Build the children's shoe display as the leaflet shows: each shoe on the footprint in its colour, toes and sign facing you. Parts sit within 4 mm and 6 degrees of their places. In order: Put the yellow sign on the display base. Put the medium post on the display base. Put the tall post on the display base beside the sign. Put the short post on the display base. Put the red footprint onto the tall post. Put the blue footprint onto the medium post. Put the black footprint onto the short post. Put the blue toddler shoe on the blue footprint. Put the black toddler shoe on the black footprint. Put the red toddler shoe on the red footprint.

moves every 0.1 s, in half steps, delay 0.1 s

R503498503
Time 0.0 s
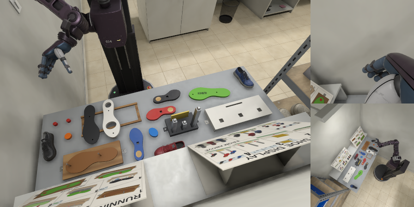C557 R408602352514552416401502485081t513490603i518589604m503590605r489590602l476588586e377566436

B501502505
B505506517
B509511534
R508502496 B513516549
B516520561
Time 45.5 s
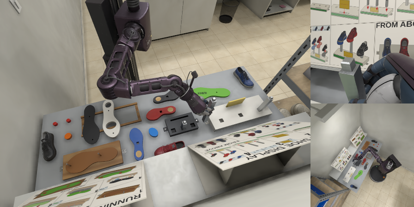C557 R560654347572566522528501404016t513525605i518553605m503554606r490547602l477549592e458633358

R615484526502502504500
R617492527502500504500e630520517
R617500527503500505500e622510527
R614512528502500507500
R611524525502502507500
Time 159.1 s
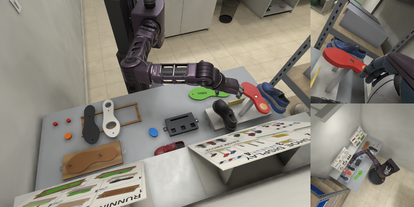C557 R569638353521597511598479498060t512503605i518575605m503576605r490576602l477576591e475613366

hold
hold
B500500496
B498498485
B496496470
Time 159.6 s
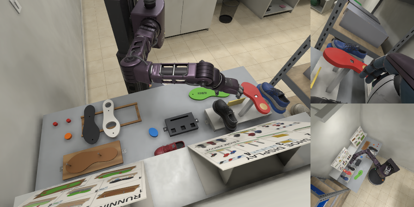C557 R568638352520597511598480497060t512503605i518575605m503576605r490576602l477576591e473613365

B494495455
B493494443
B492493434
B491492429
B491492429
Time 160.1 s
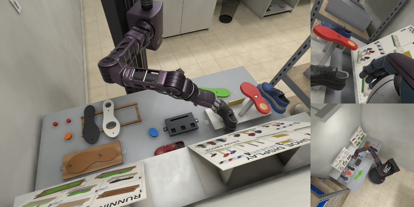C557 R536638335522597507596480478060t512503605i518575605m503576605r490576602l477576591e443613367

B491493433
B492494440
B494495452
B496496466
B498498482
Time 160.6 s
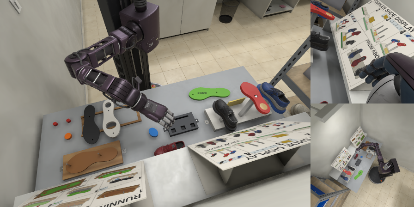C557 R500638324523597503589480459060t512503605i518575605m503576605r490576602l477576591e419613373

hold
hold
hold
hold
R497500503
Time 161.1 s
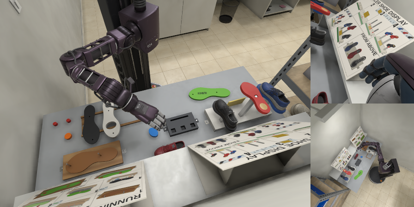C557 R495638323523597502588480457060t512503605i518575605m503576605r490576602l477576591e415613375

R495510506501504496500
R492522509502510491500
R495542506506514487500
R503556503508518481500
R511566496512522476500
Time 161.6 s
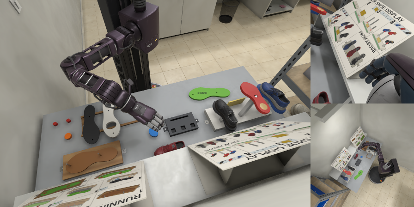C557 R493643324528596502584476451060t512503605i518575605m503576605r490576602l477576591e411622375

R515568494514524476500
R516570490516522477500
R516568490516522477500
R517566488516524477500
R518564487518524478500
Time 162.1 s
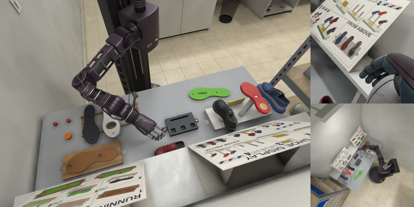C557 R497659322548587506567468433060t512502605i518575605m503576605r490576602l477576591e411647376

R521564486519524479500
R523564485518524481500e512540507
R523564485519524482500
R523562485519524482500
R523560485518524484500
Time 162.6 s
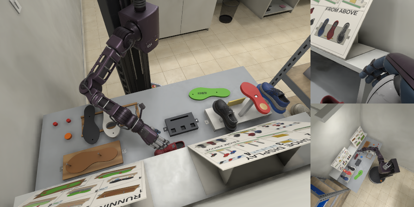C557 R502675318564576508546470416061t512503605i518575605m503576605r490576602l477576591e414658378

R521558486514522486500
R517544488510518490500
R513532493508512493500
hold
R502506501
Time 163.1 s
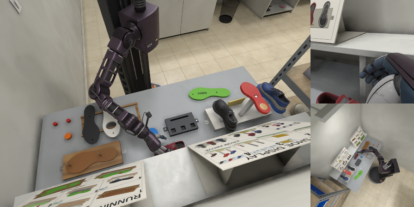C557 R508688314573568505528477407060t512503605i518575605m504576605r490576602l477576591e421670381

hold
hold
hold
R507512503
R512528504500502500500
R515540504
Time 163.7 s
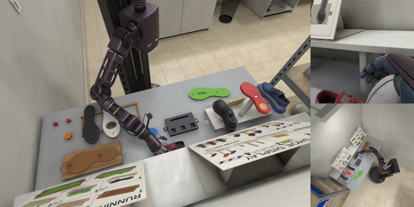C557 R508691315573568505527477407060t512503605i518575605m504576605r490576602l477576591e422672381

R513544506
R512540504
R509530505
R505516504
hold
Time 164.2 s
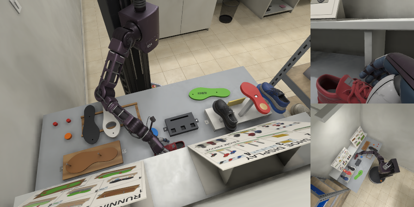C557 R511700315573568505527477406060t512503605i518575605m504576605r490576602l477576591e425676383

hold
Rt500505500i500494500m500495500r500495500l500496501
Rl500492501
Ri500494500m500495500
Rt500504500i500495500m500495500r500495500l500495500
Rt500504500i500495500m500495500r500495500l500501500
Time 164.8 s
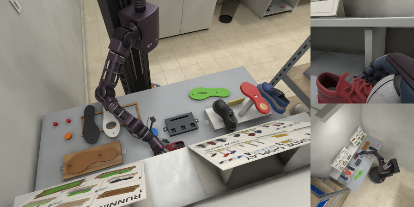C557 R511700315573568505527477406050t512507605i518569605m504571605r490571602l477569592e425676383

Rt500504500i500495500m500495500r500495500
Rt500504500i499500500m500495500r500495500
Rt500504500m500495500r500495500
Rt500504500i500501500m500495500r500495500
Rt500504500m500495500r499500500
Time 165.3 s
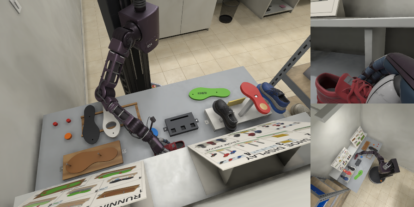C557 R511700315573568505527477406040t513513605i517567605m504563605r490564602l477570592e425676383

Rt500504500m500495500
Rt500503500i500498500m500499500r500499500
Rt500507499i500496500m500498499
Rt501509498i500495499
Rt501510498i500495499m500495498
Rr500498499
Rm500495499
R502498501t500508499
hold
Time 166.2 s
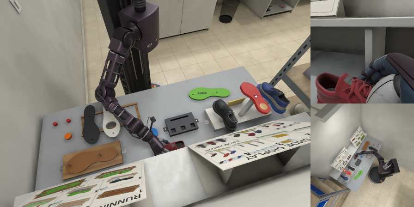C557 R511700315573568505527477406034t513516604i518564605m504560605r490562602l477570592e425676383

hold
R500480503
R503460505
R516444513
R531438525
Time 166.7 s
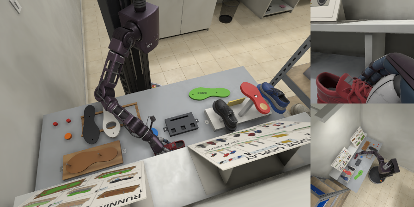C557 R511697315573568505527477406033t513517604i518564605m504560605r490562602l477570592e425675382

R550430540503502503500
R562426550509504505500t500509499i500496500
R570424554514508508500
R573426556515512510500
R572426558514512511500
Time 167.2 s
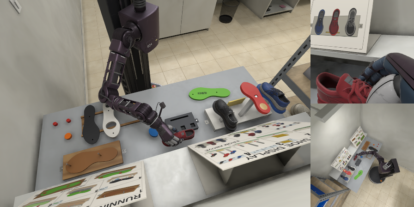C557 R523680325571570506525484404032t512517604i518563605m503560605r490562602l477570592e432676380

R573428559511512512500e582476466
R575430560507512511500e577454459
R575432560504512508500e571436457
R573434559501510506500t501509498i499495499m500495499e556410453
R572436558497508503500e541376449
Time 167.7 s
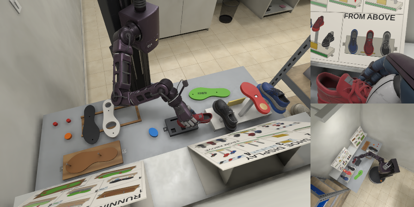C557 R543661340565576504513494401031t512518605i518563605m503560605r490562602l477570592e455663368

R572440558494510501500e539354455
R572442558493512497500e549348471
R576442562491512492500e566350489
R578442560490512490500
R577446557489512488500e581376524
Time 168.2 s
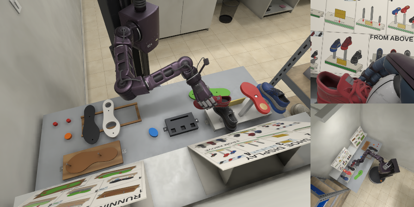C557 R560648353566575494504488401030t512518604i517563605m503559605r490561602l477570592e466635362

R574454552488510486500e579392536
R560462541490508487500e564418536
R542474531495506491500e546452529
R522486518497504495500e526472519
Re512492507
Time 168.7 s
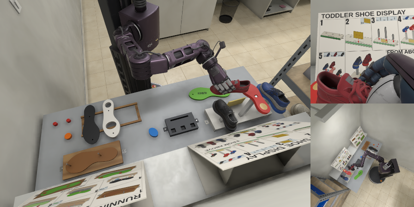C557 R577638363573567482494480402030t512518604i517563605m503559605r490561602l477570592e483612369

hold
hold
hold
B501502498
B504509492
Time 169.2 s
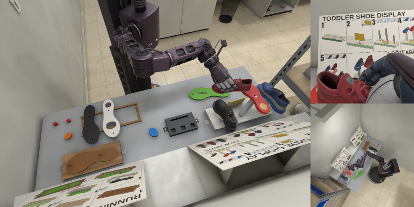C557 R578637364573566481493480402030t512518604i517563605m503559605r490561602l477570592e485611370

B509519482
B514530471
B519541462
B524549455
B527554449
